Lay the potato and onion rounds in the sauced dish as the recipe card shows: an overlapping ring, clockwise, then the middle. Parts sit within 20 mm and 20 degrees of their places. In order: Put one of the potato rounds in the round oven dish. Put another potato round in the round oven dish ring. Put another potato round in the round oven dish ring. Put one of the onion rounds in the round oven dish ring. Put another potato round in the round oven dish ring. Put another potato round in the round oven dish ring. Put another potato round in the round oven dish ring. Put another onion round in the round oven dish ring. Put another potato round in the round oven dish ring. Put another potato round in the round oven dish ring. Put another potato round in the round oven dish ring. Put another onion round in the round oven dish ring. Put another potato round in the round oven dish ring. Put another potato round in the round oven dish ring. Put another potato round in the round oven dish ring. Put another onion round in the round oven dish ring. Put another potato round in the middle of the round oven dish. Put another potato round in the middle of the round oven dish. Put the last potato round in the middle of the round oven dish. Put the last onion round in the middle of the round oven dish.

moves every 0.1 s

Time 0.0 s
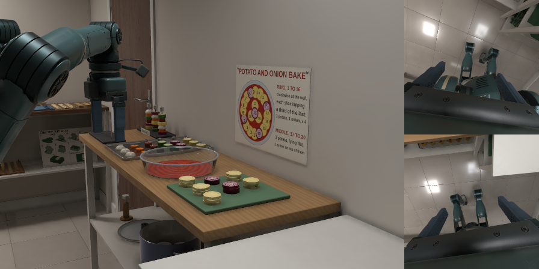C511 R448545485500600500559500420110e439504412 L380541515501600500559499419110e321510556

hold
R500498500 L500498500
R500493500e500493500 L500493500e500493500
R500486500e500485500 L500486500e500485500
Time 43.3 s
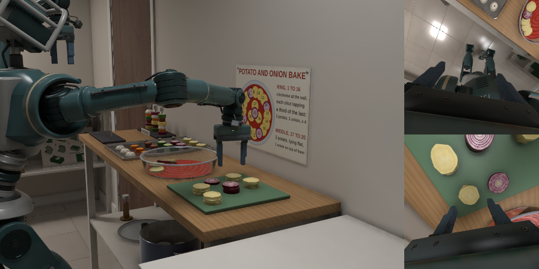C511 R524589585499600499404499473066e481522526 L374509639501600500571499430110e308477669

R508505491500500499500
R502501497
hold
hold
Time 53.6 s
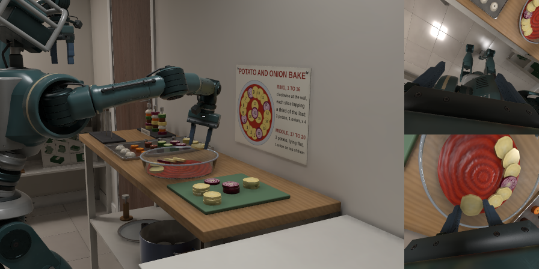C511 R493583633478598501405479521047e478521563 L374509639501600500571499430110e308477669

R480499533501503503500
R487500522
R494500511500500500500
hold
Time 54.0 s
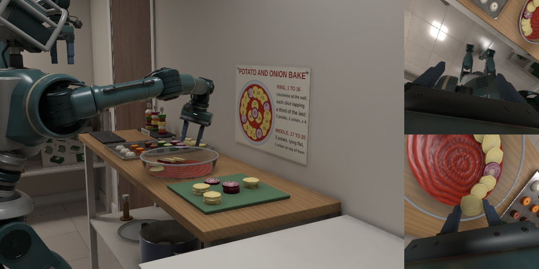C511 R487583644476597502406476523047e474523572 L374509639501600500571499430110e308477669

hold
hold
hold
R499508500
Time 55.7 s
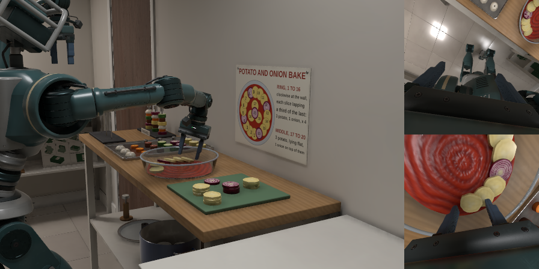C511 R486594643476597502406476523057e475528572 L374509639501600500571499430110e308477669

R508461486500500499500e503476484
R511464474500501497500
R514473463500501495500
R515484456499500495500
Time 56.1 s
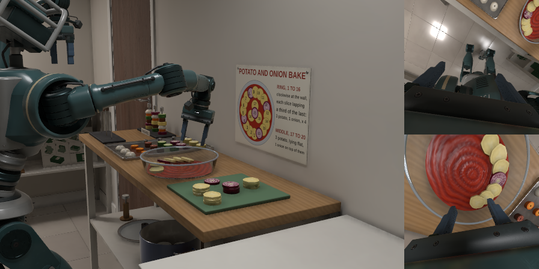C511 R491579633481598503405480524066e478518560 L374509639501600500571499430110e308477669

R514492453499500496500
R514498452499500496500
R514502452499500495500
R513506452499500495500e499499455
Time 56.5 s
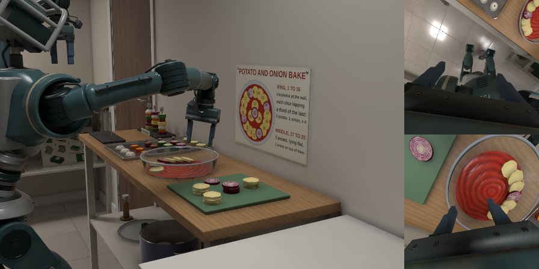C511 R497577611488599502404488524066e480516539 L374509639501600500571499430110e308477669

R513509453499500495500
R513512453499500495500
R513516454499500495500
R512519456499500496500
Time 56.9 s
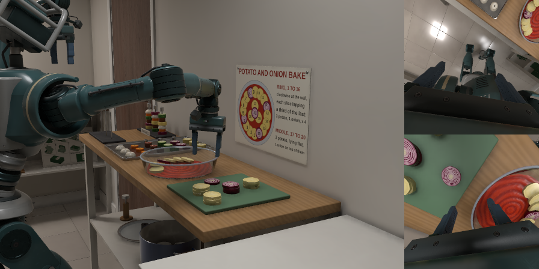C511 R503583591496600501403496524066e479519520 L374509639501600500571499430110e308477669

R511521459499500497500
R508518469499501498500
R506513480
R503506491
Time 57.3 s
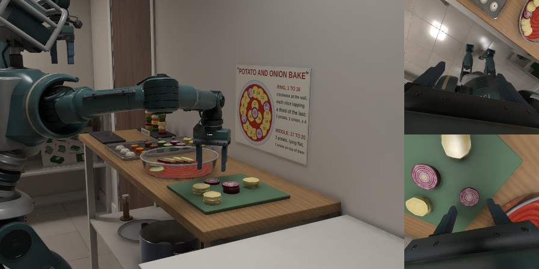C511 R507590577500600501403499525066e476525509 L374509639501600500571499430110e308477669

R501502497
hold
hold
R500506500
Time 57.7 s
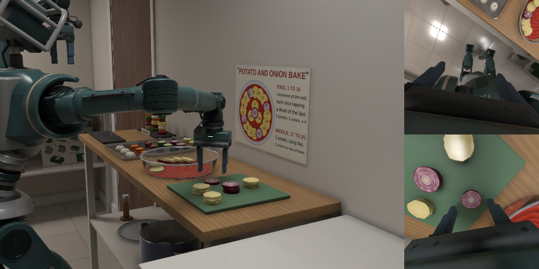C511 R508591576500600500403500525066e476525509 L374509639501600500571499430110e308477669

R500513500500500499500
R500516500
R500515500
R501511500
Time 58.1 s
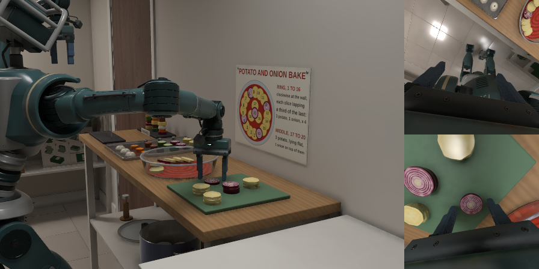C511 R508598576500600500403500525066e476526509 L374509639501600500571499430110e308477669

R501506501
R500503500
hold
hold
R500500501500500500479
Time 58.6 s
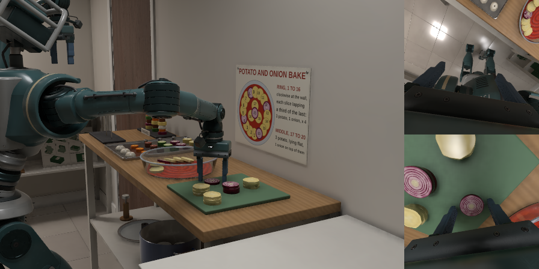C511 R508599576500600500403500525066e476527509 L374509639501600500571499430110e308477669

hold
hold
hold
hold
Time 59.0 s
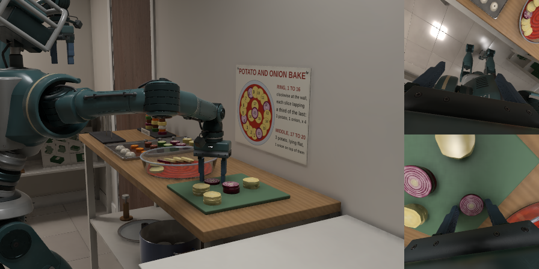C511 R508599576500600500403500525058e477527510 L374509639501600500571499430110e308477669

hold
hold
hold
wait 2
R500489500
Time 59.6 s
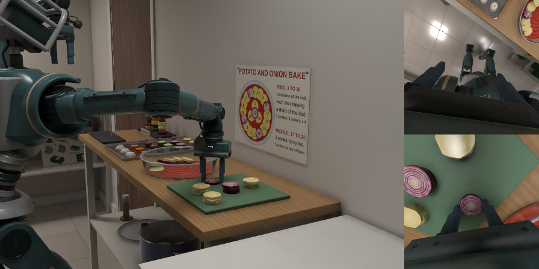C511 R508599576500600500403500525047e477527510 L374509639501600500571499430110e308477669

R499478504
R496471518500500502500
R493469533501500503500
R491478545502501505500
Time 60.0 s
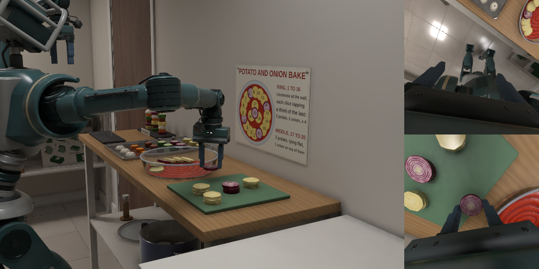C511 R506587584498600501403498525047e478523515 L374509639501600500571499430110e308477669

R490489551503502506500
R489495554503502506500
R489496554504501506500
R488497555504501506500
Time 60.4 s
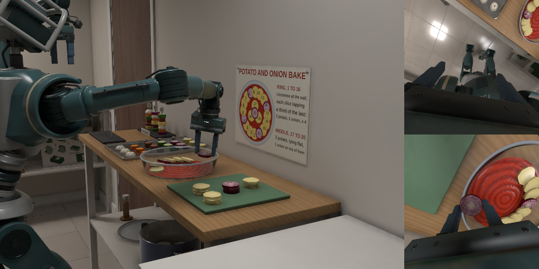C511 R501583607488599506405487527047e481521534 L374509639501600500571499430110e308477669

R488498555503502506500
R489499554503502505500
R490499552503501505500
R491498541503501503500
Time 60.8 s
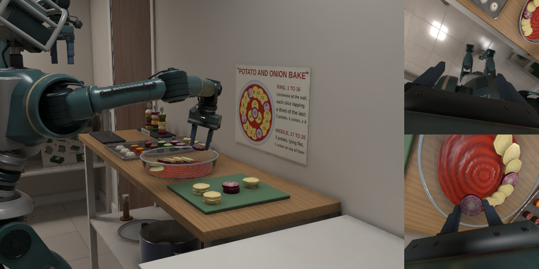C511 R496583631480597510407478528047e480523556 L374509639501600500571499430110e308477669

R494499528
R498499513501500500500
hold
hold
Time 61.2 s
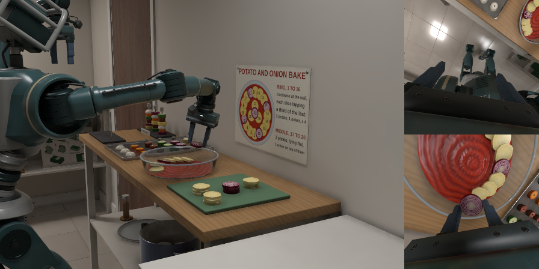C511 R494582639478597511407476528047e478524563 L374509639501600500571499430110e308477669

R500500500
hold
R500505500
R500513500
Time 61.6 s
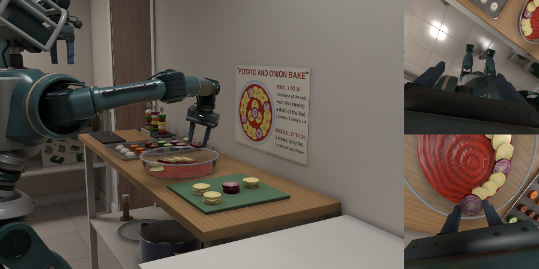C511 R494583639479597512407476528047e478524562 L374509639501600500571499430110e308477669

R499523501e500506503
R498531503
R497530503
R498521502
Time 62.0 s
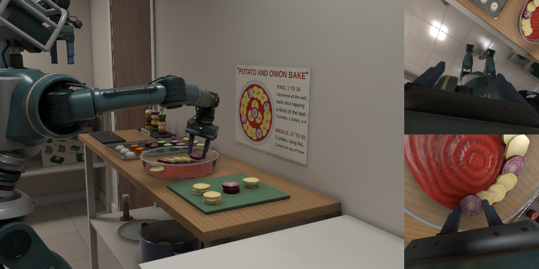C511 R493595640478597511407476528047e478528564 L374509639501600500571499430110e308477669

R499511500500500500510
hold
hold
hold
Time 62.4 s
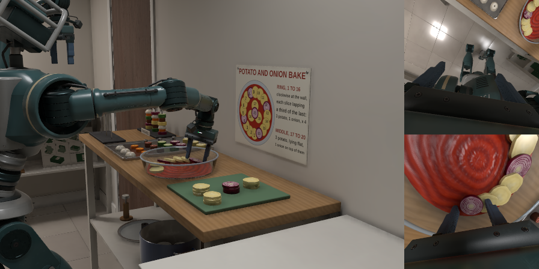C511 R493598640478597511407476528057e478530564 L374509639501600500571499430110e308477669

hold
hold
R501491496
R502481489500500500509
R503477473501496499500
